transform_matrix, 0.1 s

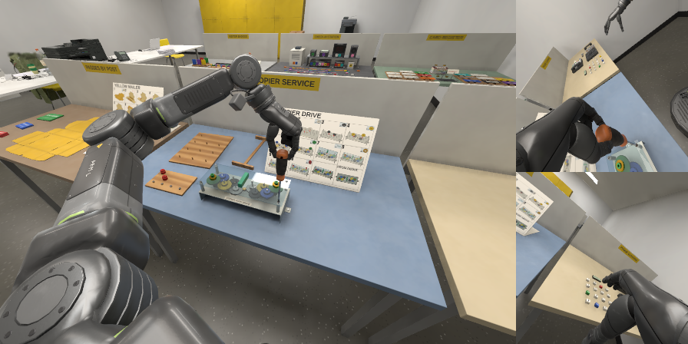R 406 -412 222, 42 2 -91, 91 4 42, 96, tips 15 -12 123, 21 106 124, 4 106 125, -13 107 122, -28 104 102. L 464 261 290, 0 0 -100, -36 93 0, 12, tips 15 -26 124, 16 -61 125, 7 -45 62, -11 -43 56, -22 -42 51. Base. Head 37 38. Camera 81 51 591, 60 47 -64, 60 -80 -3
right matrix: -0.049 0.906 0.420 0.406 0.999 0.045 0.021 -0.412 0.000 0.420 -0.907 0.222; gripper: 0.096; thumb: 0.015 -0.012 0.123; index: 0.021 0.106 0.124; middle: 0.004 0.106 0.125; ring: -0.013 0.107 0.122; little: -0.028 0.104 0.102
left matrix: -0.932 -0.363 0.003 0.464 -0.363 0.932 0.003 0.261 -0.003 0.002 -1.000 0.290; gripper: 0.012; thumb: 0.015 -0.026 0.124; index: 0.016 -0.061 0.125; middle: 0.007 -0.045 0.062; ring: -0.011 -0.043 0.056; little: -0.022 -0.042 0.051
base: 0.000 0.000 0.000
head: 0.645 0.662

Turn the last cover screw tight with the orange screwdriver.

right matrix: -0.050 0.906 0.420 0.406 0.999 0.045 0.021 -0.412 0.001 0.420 -0.907 0.222
left matrix: -0.876 -0.483 -0.002 0.464 -0.483 0.876 0.000 0.261 0.002 0.001 -1.000 0.292; gripper: 0.000; thumb: 0.016 -0.037 0.121; index: 0.017 -0.052 0.123; ring: -0.011 -0.043 0.055
